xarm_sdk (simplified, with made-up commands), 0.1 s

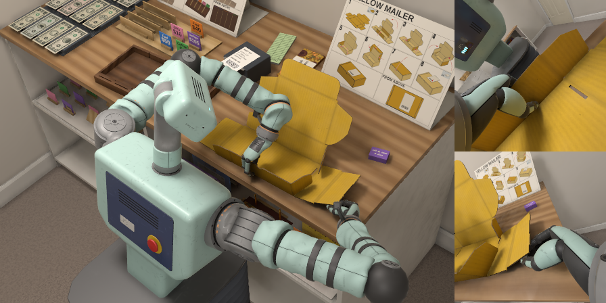R 428 -224 833, 9 90 -43, 94 -22 -27, 6, tips 12 30 104, 18 49 105, 4 49 105. L 402 45 815, -7 0 -100, 100 0 -7, 0, tips 14 -36 102, 18 -46 104, 3 -46 104. Base. Camera -508 -832 2230, 47 50 -72, 67 -74 -8
right.set_servo_cartesian([427.6, -223.9, 833.3, -148.1, -59.9, 48.4])
right.set_gripper_position(65)
right.move_thumb(12.2, 30.1, 104.0)
right.move_index(17.6, 48.7, 104.9)
right.move_middle(3.5, 48.9, 104.9)
left.set_servo_cartesian([401.6, 45.1, 815.1, -175.9, -0.3, 90.1])
left.set_gripper_position(0)
left.move_thumb(13.9, -36.5, 102.1)
left.move_index(18.1, -45.6, 104.3)
left.move_middle(3.3, -45.7, 103.7)
base.move(0.0, 0.0, 0.0)

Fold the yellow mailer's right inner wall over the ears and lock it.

right.set_servo_cartesian([428.5, -223.8, 833.5, -148.0, -59.9, 48.3])
right.set_gripper_position(58)
right.move_thumb(13.8, 30.7, 103.8)
right.move_index(17.6, 48.8, 104.9)
right.move_middle(3.5, 48.8, 104.9)
left.set_servo_cartesian([401.1, 45.9, 806.9, -175.6, -0.2, 90.0])
left.move_thumb(16.4, -57.2, 91.3)
left.move_index(16.4, -29.9, 96.7)
left.move_middle(4.1, -39.8, 100.5)
base.move(0.1, 0.0, 0.0)
